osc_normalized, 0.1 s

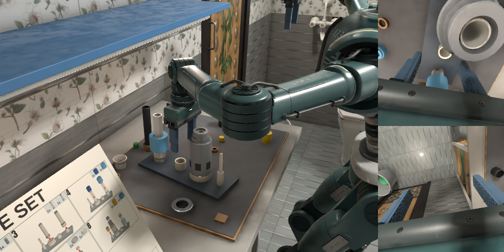R 309 -298 1191, 0 0 -100, 0 100 0, 110. L 457 287 955, 3 -1 -100, 15 99 -1, 68. Base. Camera 67 1016 1427, 40 -79 -46, -89 -45 -1

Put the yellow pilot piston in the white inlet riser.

[0.000, 0.000, 0.000, 0.000, 0.000, 0.000, -1.00, 0.005, -0.127, -0.029, -0.013, -0.086, 0.000, 0.44, 0.000, 0.000, 0.000]
